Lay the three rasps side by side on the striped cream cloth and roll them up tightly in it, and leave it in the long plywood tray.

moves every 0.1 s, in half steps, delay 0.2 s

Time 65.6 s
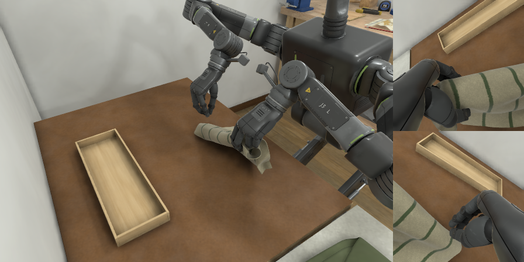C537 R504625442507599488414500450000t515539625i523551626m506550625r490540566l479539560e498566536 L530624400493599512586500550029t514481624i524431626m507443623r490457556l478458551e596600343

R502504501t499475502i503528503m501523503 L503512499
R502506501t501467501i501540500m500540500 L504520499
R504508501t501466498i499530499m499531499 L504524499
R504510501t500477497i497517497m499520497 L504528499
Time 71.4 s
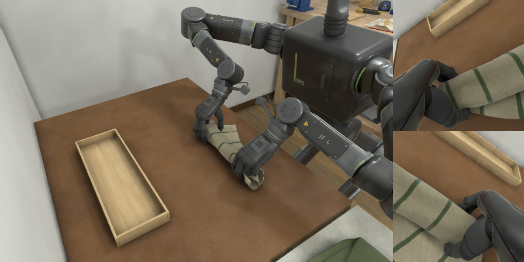C537 R508650445507599488413500450050t515510625i524574626m506575625r490540566l479539560e494580532 L531648398493599512586500550027t514481624i524434625m506444623r490457556l478458551e605612343

Ri500499500m500496501
Rm500496500
Rm500495500
Rm500494500
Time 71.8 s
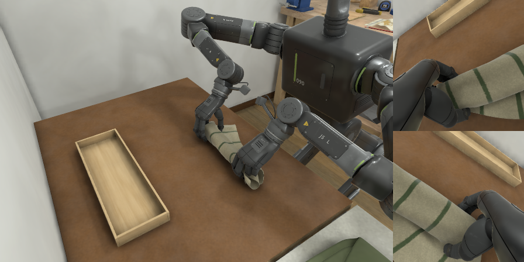C537 R508650445507599488413500450049t515509625i524574626m506573626r490540566l479539560e494580532 L531648398493599512586500550027t514480624i524434625m506444623r490457556l478458551e605612343

Rt500502500
Rm500494500
Rm500493499
Rm500493499
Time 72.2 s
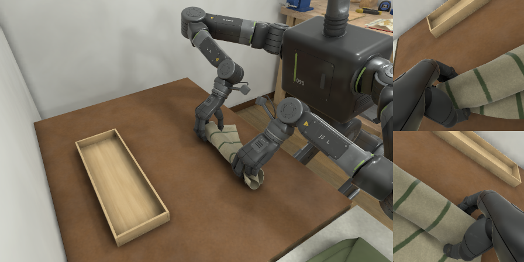C537 R507649445507599488413500450048t515509625i524573626m506571626r490540566l479539560e494580532 L531648398493599512586500550027t514480624i524434625m506444623r490457556l478458551e605612343

Rm500493499
Rt500508499i500496499m500495498r500500499
Rt500517499i499492499m499492497r500500497l500500498
Rt501524497i499489498m499488496
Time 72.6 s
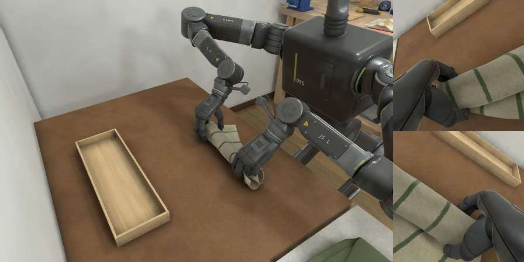C537 R507649445507599488413500450047t515509624i524572626m507569626r490540566l479539560e494580532 L531648398493599512586500550027t514480624i524434625m506443623r490457556l478458551e605612343

Rt501524497i499489498m499488496r500500497l501500497
Rt501522496i499489497m500487496r500500497
Rt501522496l501501497
Rt501522496i499489497m500489496r500500497
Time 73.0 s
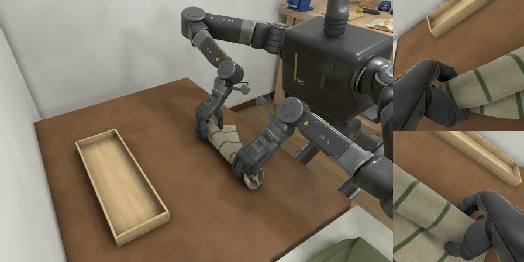C537 R508650445507599489414500450039t515514624i523569625m506566625r490540562l479539557e494580532 L532648398493599512586500550028t514481624i524434625m506442624r490457556l478458551e605612343

Ri499490498l500500498
Rm499489497r500501497l500500498
Rt501522496i499490498l500500498
Rt501523496r500501498l500501498
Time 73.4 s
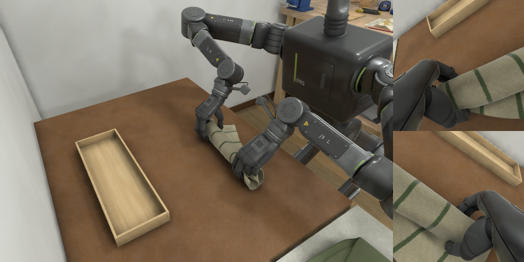C537 R508650445507599489414501450037t515514624i523567625m506564625r490540559l479540554e494580532 L531648398493599512586500550029t514482624i524434625m506442624r490457556l478458551e605612343

Ri499490497m500489496r499501498l500501498
R500498500t501523496
R500494500i499490497r500501499l500501499 L502496501
R500486500i499490498r500502499 L502490501
R502474501t501523496i499490498 L500480500
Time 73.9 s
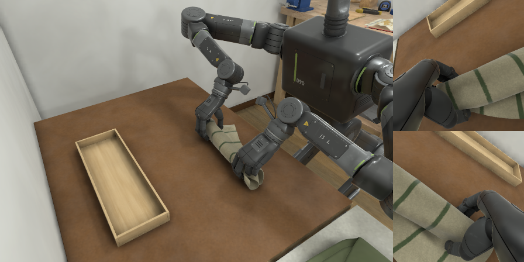C537 R508650445508599489414501450035t515514624i523566625m506562625r490542556l478541551e494580532 L531648398493599512586500550030t513482624i524434625m506442624r490457556l478458551e605612343

R502464501t500514498i500493499m499493498 L502470501
R502454501t500515497i499491498m499491497e506470506 L502460501
R502446501t501518496i499490497m499490496e508468509 L502452501
R502440501t501520496i498488497m500488496e509464511 L501444503m500507497
